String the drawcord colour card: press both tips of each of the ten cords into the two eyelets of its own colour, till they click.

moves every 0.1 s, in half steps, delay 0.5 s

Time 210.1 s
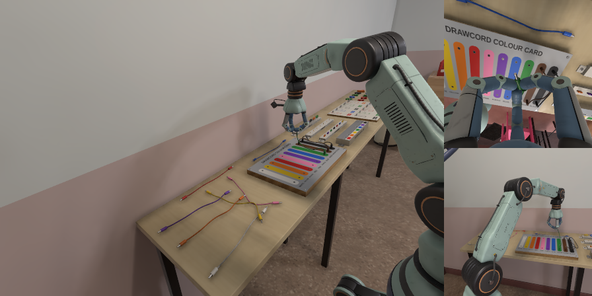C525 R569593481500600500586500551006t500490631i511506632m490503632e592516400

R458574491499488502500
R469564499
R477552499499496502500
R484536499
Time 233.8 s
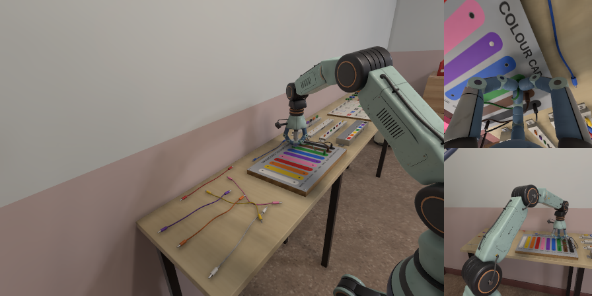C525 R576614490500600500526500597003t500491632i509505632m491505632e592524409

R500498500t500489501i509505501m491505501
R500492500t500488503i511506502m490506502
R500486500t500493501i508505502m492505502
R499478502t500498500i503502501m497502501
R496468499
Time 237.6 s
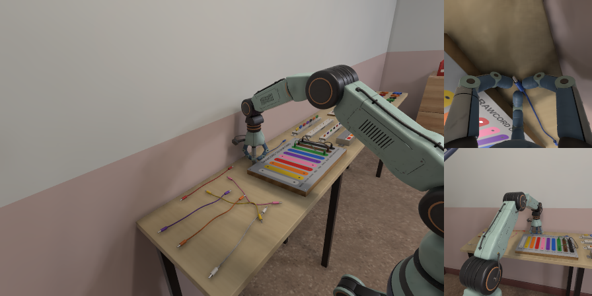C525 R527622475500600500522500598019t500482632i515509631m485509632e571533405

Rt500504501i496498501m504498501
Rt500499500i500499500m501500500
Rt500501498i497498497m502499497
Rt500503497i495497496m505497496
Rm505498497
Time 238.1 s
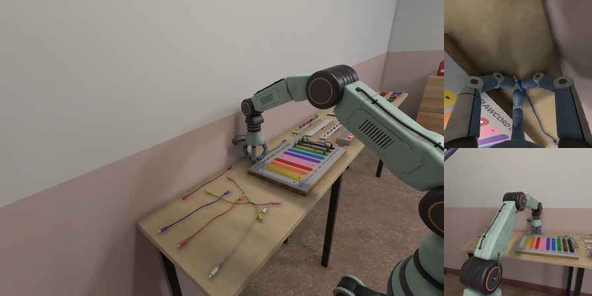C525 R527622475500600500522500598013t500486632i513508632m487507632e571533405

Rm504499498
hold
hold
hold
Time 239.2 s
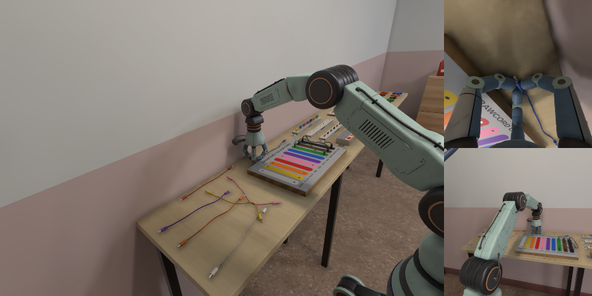C525 R527622475500600500522500598008t500488631i512507632m490504631e571533405

R527502405500474500500t500504498
R510516416498476499500
R492526432498482499500m505501497
R484526451498490499500
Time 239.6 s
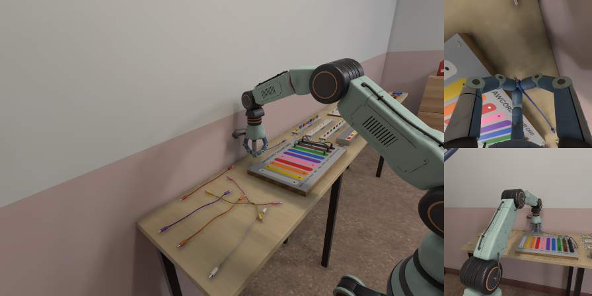C525 R528613473500600500521500598007t500489631i512507631m491504631e573527401

R484522466
R489514481500500500500
R494508491i493494495m506502497
hold
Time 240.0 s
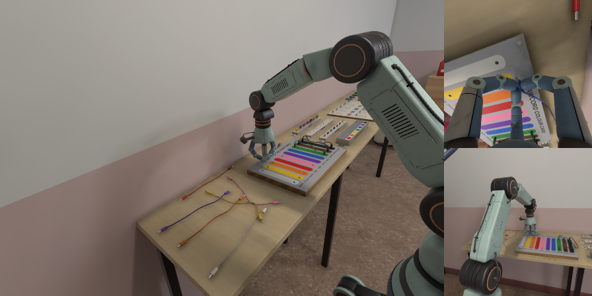C525 R533612452500600500502500600006t500490631i511507632m491501630e578512387

R500500500
hold
Rt500502498i495495497m504501499
Rt500501499i498498499m502501499
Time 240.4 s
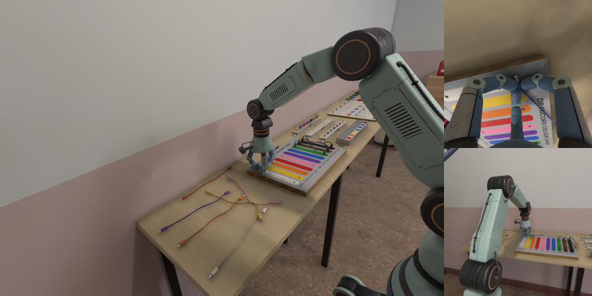C525 R530616446500600500499500600006t500490631i511508632m491501630e577512386

Rt500499500i501500500m499501500
Rt500497500i503502500m497502500
Rt500495500i504503500m495503500
Rt500490501i507504500m492507501
Rt500493501i505502501m493506502
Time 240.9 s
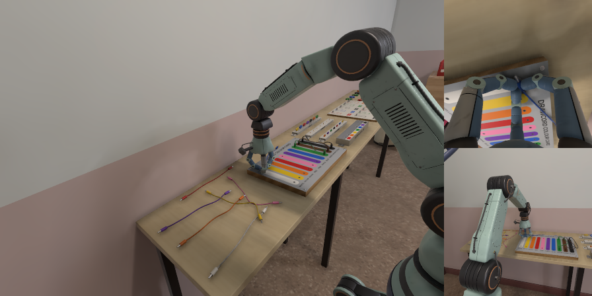C525 R530617445500600500499500600006t500490631i511507632m491501630e577512386

Rm496505502
R500498500t500498501
R500484500m499502501
R499470502499494502500i500499500
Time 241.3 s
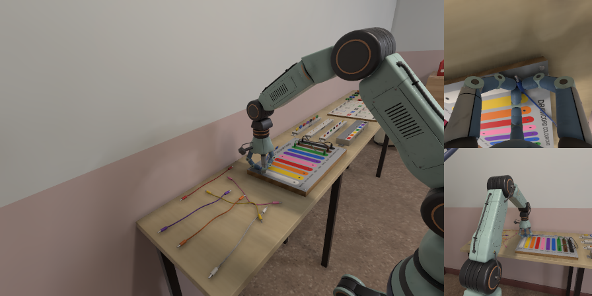C525 R530617445500600500499500600014t500486631i515510632m488503630e577512386

R502466504491470506500
R503470507482442512500
R503478509480424520500
R503484509479416524500
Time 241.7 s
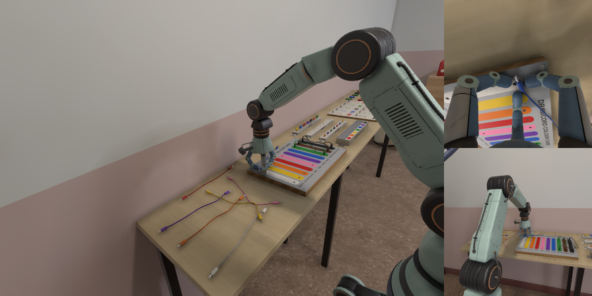C525 R530617445500600500499500600024t500480632i518511632m483509632e577512386

R503488509482412531500
R505490511484414535500
R506490513486416539500
R504492515489420543500
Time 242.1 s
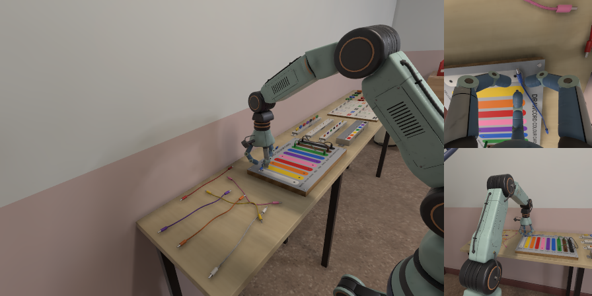C525 R530610446496600494477505597026t500479633i518510632m482510632e579511386

R506496516491424547500
R506498516493434543500
R505500511497460527500
R501500503
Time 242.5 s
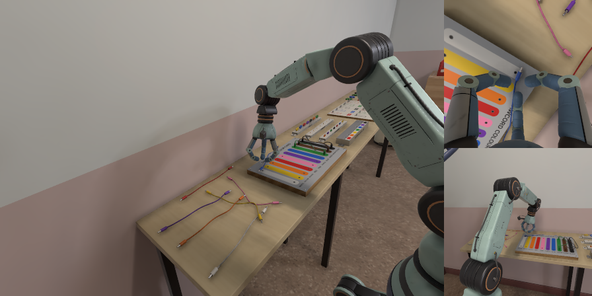C525 R531606448483594471417502556026t500479633i518510632m482510632e580517395

hold
hold
R495512489500504500500t500501500i499500500m501500500
R490524479500510500500t500506497i493496496m507496496
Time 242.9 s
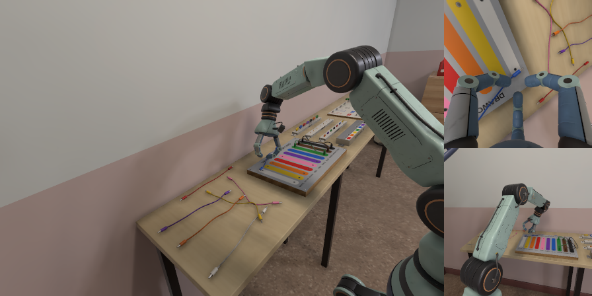C525 R532605451474585455403475508026t500479633i518510632m482510632e581524404

R488534475500514500500t500503500i497499500m503499500
R487540477498514499500t500507496i491495494m509495494
R493536486498508499500t500498501i501501502m499501502
R498524496t500499501
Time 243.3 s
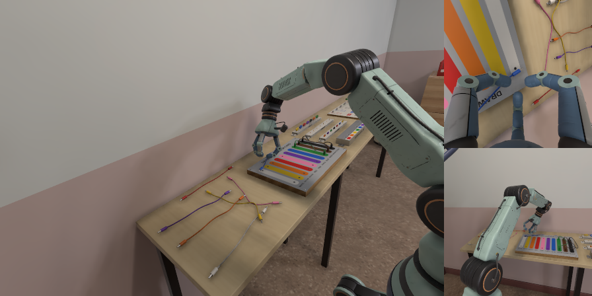C525 R531605450474585454404474506026t500479633i518510632m482510632e581523403

R500512500
hold
Rm498501501
Rt500499501m497501501
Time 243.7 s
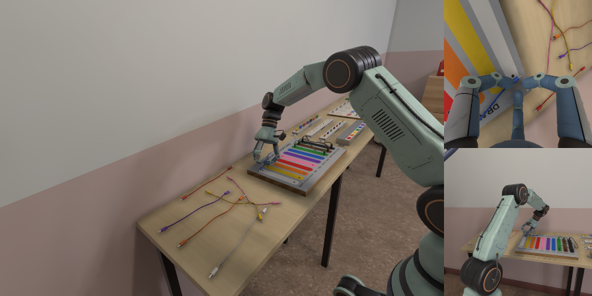C525 R529612446470585456405474514015t500484631i513508630m487508630e580522401

Rt500505501i496498500m502498501
hold
Rt500505500i496497500m503497501
R498502499t500505500i496497500m504497500
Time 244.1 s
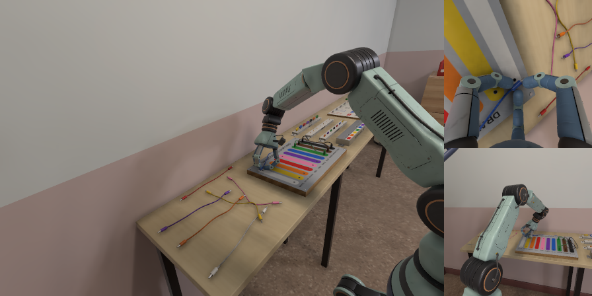C525 R529615445470585456405474515018t500483632i515509632m487508632e580523402

Rt500505500i496497500m504497500
Rt500500499i496498500m500499500
Ri495498500
Rt500503498i499499499m503497498
Rt500506497i497498497m506496496
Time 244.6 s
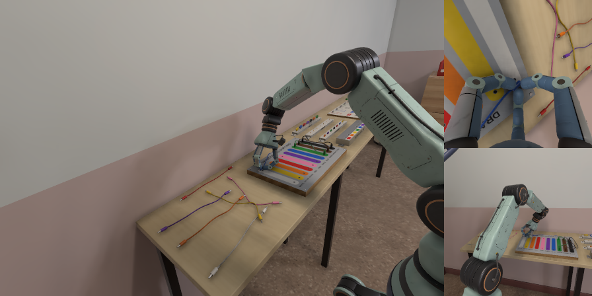C525 R529615445470585457405474515009t500488633i511506633m489507633e580523402

hold
Rt500506497i497499498m506494495
hold
Ri499500501m505493495
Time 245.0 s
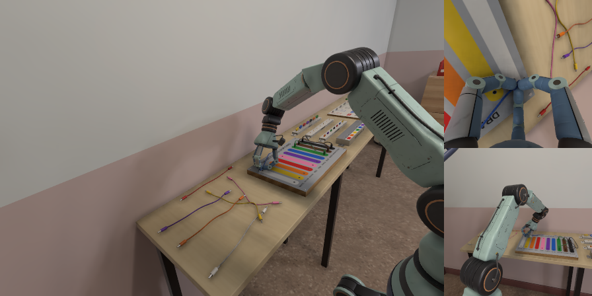C525 R528615445470585456405474515006t500488633i508504633m489507634e580523402

Rt500504497i501500502m503494496
Rm503493496
Rm504493496
hold
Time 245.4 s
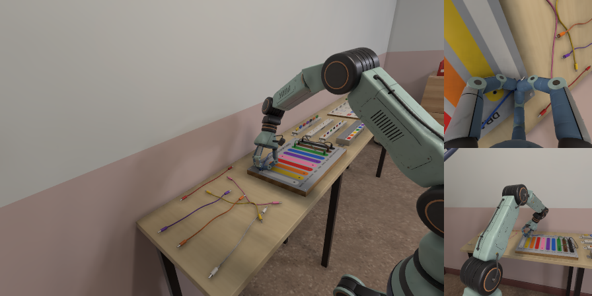C525 R528615445470585456405474515003t500490633i506503630m491508633e580523402

Rt500506496m505493495
Ri499499500
Rt500507495i498499499m507492493
R500494500t500509493i496498498m509490491
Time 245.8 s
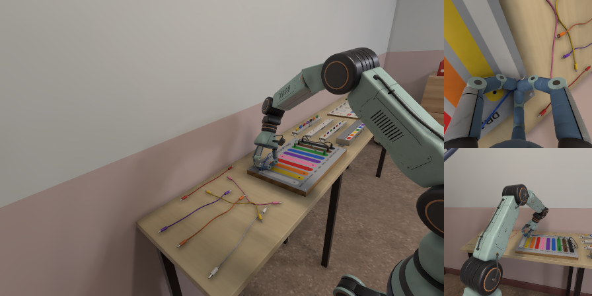C525 R528615445470585456405474515004t500490634i506504631m491508633e580523402

R502486501
R502476501t500507495i500500501m506491493
R500470500i501500502
R500464500
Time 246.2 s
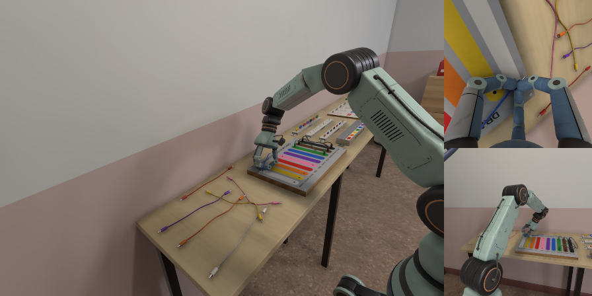C525 R528615445470585456405474515003t500490634i506503630m491508633e580523402

R502460501498504499500m507492493
R517470504496524492500
R531484508489546483500
R537490510484566477500
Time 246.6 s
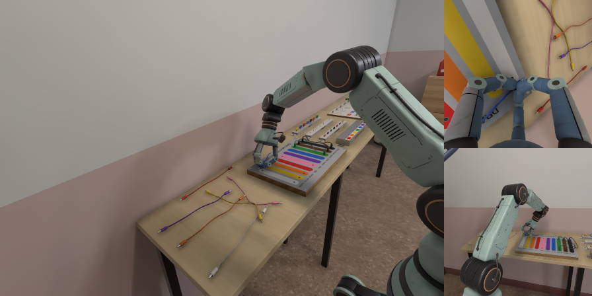C525 R529611445470585456405474515003t500490634i505503630m490507633e580522401

R536492512480580472500t500507494m508491492
R532492509477586470500t500508493i500499501m509491491
R531494508475588472500t500509493i499499501
R529496507473588475500m510490490
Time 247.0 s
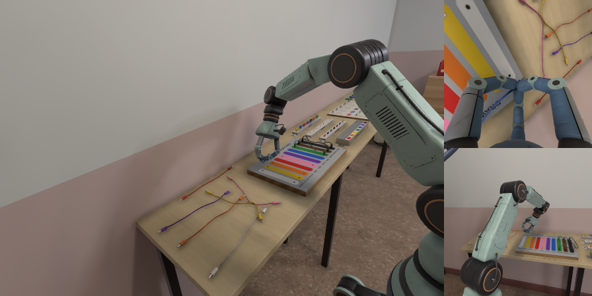C525 R532604446467585459408481533003t500490634i506503630m490507633e584517398

R529496507472588477500
R526498508471588478500
R524498507470586480500i500499501
R526498505468588483500t500509494i494496496m510493492
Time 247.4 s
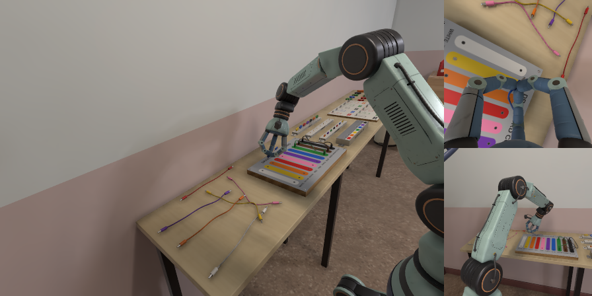C525 R539602449461586467444507583003t500490634i506503630m490507633e588513394

R527498506468588486500
R526498508466588487500
R524498507464586488500
R524500507462586492500
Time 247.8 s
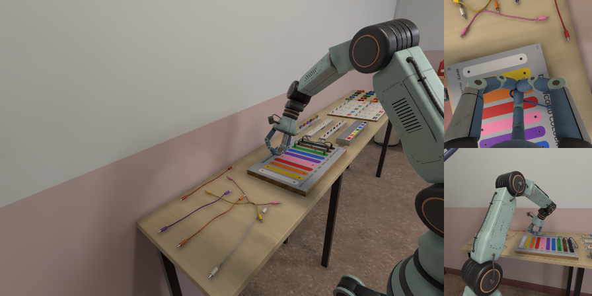C525 R544602450456586474500529596003t500490634i506503630m490507633e591509391

R526500505463586495500
R527500506462586496500
R527500506459586497500
R526500508457586500500
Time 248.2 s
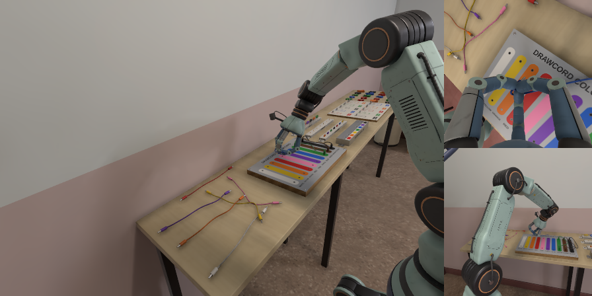C525 R549601452450585484559547565002t500490634i505503629m490507634e594506388

R526500508457586503500
R529502507456584505500
R531502508457582507500
R532500509456582509500
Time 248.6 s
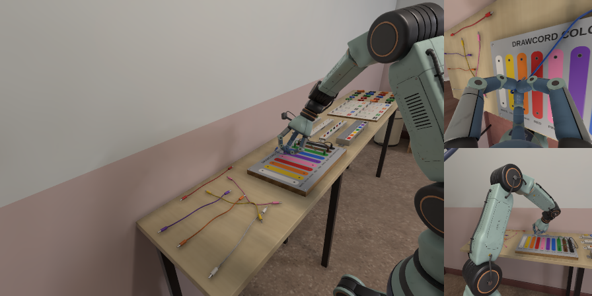C525 R555601453445583493584555501002t500490634i504503629m490507634e597504385

R538500511456576509500
R557502516465560510500
R574502522476540508500
R587508521488522504500t500508495i497497498m509493493
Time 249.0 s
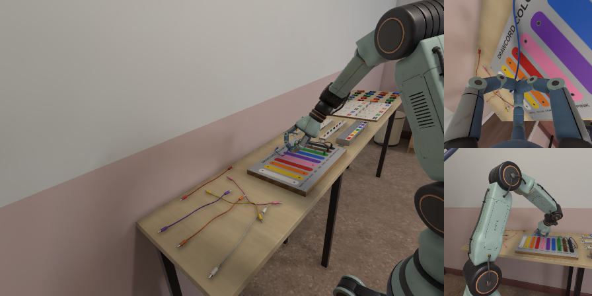C525 R562602456440580504554544429002t500490634i504503629m490507634e600502382

R587514517t500507495i498498499m508494494
R576522505
R558528493
R537526488
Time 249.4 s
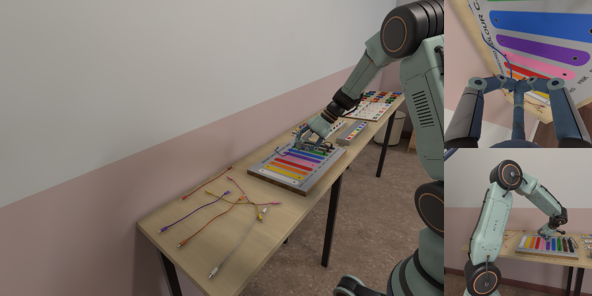C525 R572602459438577510515525404002t500490634i504503629m490507634e602501382

R520520487498500499500
R508512491
hold
hold
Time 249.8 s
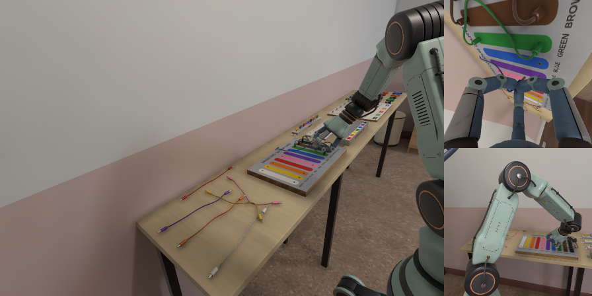C525 R589605461437577512509522403002t500490634i504503629m491507634e607503387

hold
hold
hold
hold
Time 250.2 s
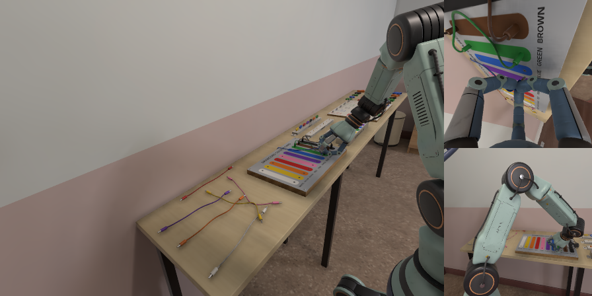C525 R593609459438577511509522403002t500490634i504503629m491507634e609504389

hold
hold
hold
hold
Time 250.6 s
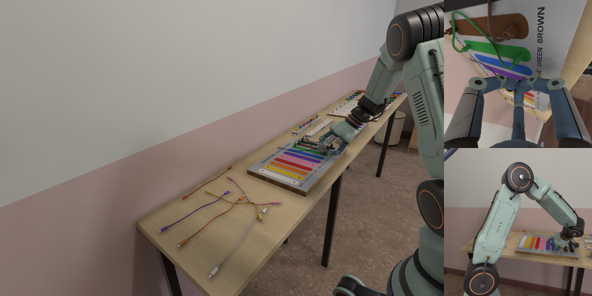C525 R593609459438577511509522403002t500490634i504503629m491507634e609504389

hold
hold
hold
hold
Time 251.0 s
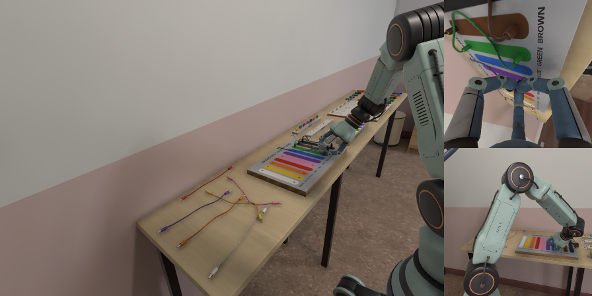C525 R593609459438578511509522403002t500490634i504503629m491507634e609504389

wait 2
R492486512
R479468524
R466448537
R459434547500502500500
R454426556
R449418560502502501500
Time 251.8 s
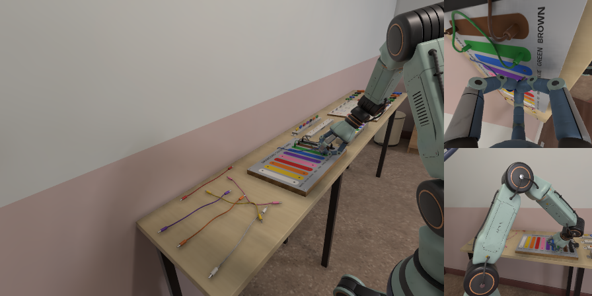C525 R593609459438577511509522403002t500490634i504503629m491507634e609504389

R446416560502504501500m507492493
R443416551t500508494i497498498m508492492
R436422520501504503500i496497498m509491492
R431434481t500509494i495497497m510491491
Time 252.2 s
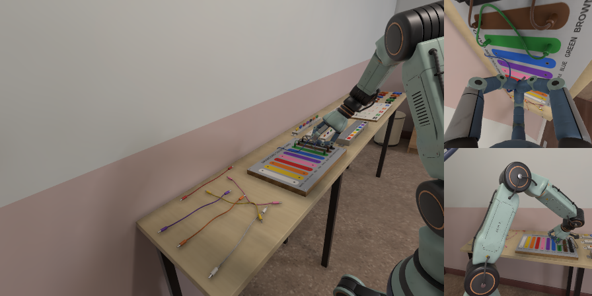C525 R586596468438578512509521403002t500490634i504503629m491507634e607504388

R437456436502504501500t500508494i497498498m508492492
R446482407t500507495i498498499m507493493
R455496394500502500500
R457500390500502500500m508492493
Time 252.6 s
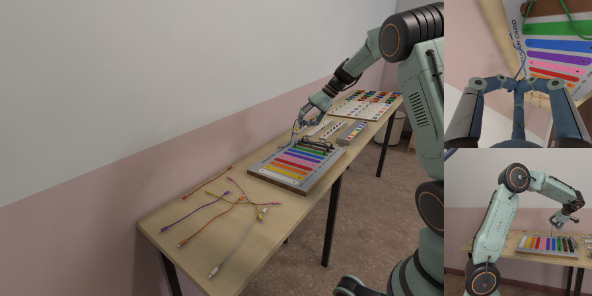C525 R575580479438578513507522403002t500490634i504503629m491507634e605504389

R459500389500502500500t500508494i497497498m509492492
R469500398500502500500t500509494i496497498m510491491
R511500440
R555500489498502499500
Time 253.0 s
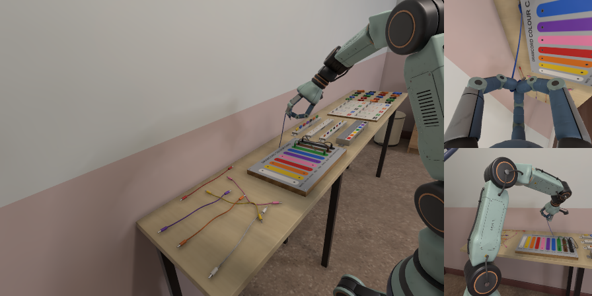C525 R561570467438577515504522403002t500490634i504503629m491507634e601498374

R582506535t500508494i497498498m509492492
R590514560i496497498m509491491
R592526563t500509494m510491491
R591540558
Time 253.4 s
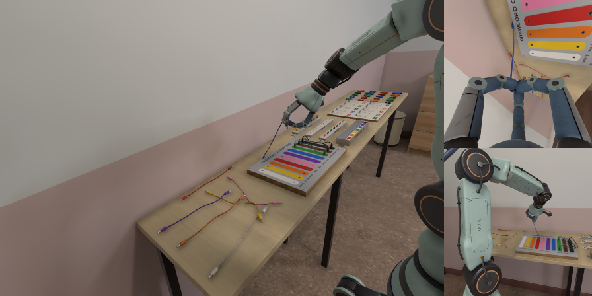C525 R553570444438577517502523403002t500490634i504503629m491507634e602493352

R588556548500500500500
R585568542
R583572538t500508494i497498499m509492492
R576576531i497497498m509491491
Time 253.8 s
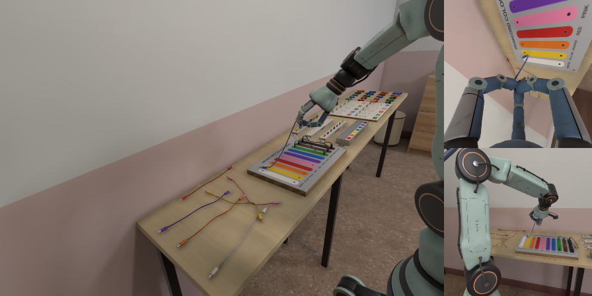C525 R571572450439577517501523403002t500490634i504503629m490507634e602494360

R543576511t500509493i496497497m510491490
R503570492t500508494i497497498m509491491
R477558480i498498499m508492492
R471548478t500507495i499498500m507492493
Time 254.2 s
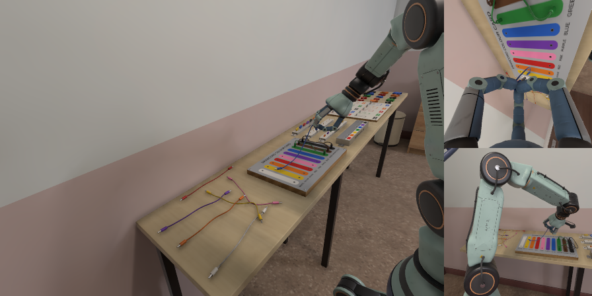C525 R588583459438577517502522403002t500490634i504503629m490507634e605497373

R480538487500500500500
R492528494
R498516499
R500504500
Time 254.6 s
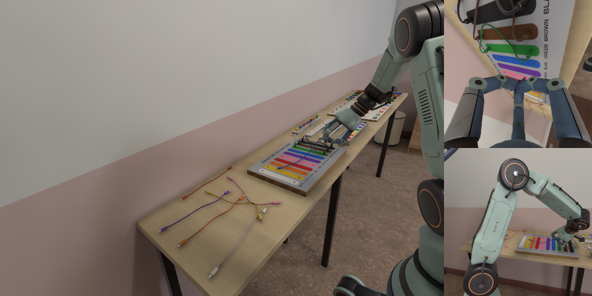C525 R598599462438577517501522403002t500490634i504503629m490507634e610502385

hold
hold
hold
hold
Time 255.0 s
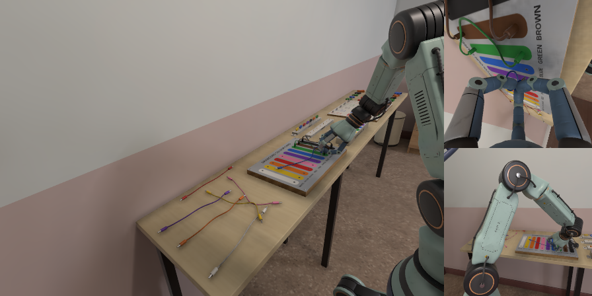C525 R593608459439577517502522403002t500490634i504503630m490507634e609503387

hold
hold
hold
hold
